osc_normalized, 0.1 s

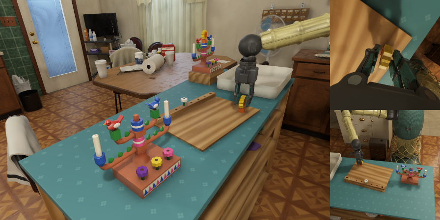R 695 -494 68, 0 0 -100, -100 -2 0, 35. Camera 503 370 436, 52 -73 -44, -83 -56 -5

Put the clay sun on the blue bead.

[0.000, 0.001, -0.019, 0.000, 0.000, 0.000, 0.37]
